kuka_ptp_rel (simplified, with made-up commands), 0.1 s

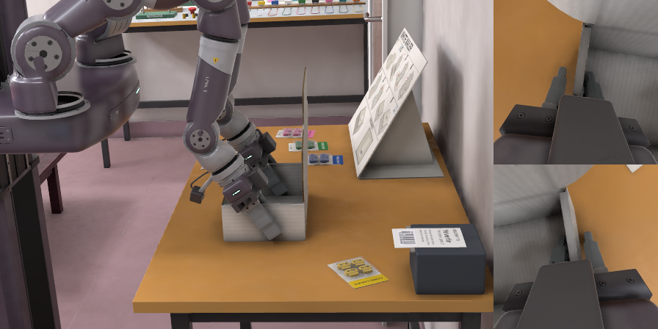R joints -16 56 22 116 13 -48 5, 431 -117 28, 55 0 -83, 0 -100 1, 28. L joints -20 57 21 115 24 -45 -4, 432 118 26, 54 10 -83, -2 -99 -13, 31. Torso joints 776. Base. Camera 550 -1542 652, -11 94 -33, 99 9 -5

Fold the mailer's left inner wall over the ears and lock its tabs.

R: PTP_REL {A1 -0.11, A2 -0.18, A3 0.14, A4 0.21, A5 0.28, A6 -0.43, A7 0.12}
R: GRIP(33.7)
L: PTP_REL {A1 0.98, A2 -0.94, A3 0.51, A4 0.70, A5 -3.05, A6 -0.46, A7 2.42}
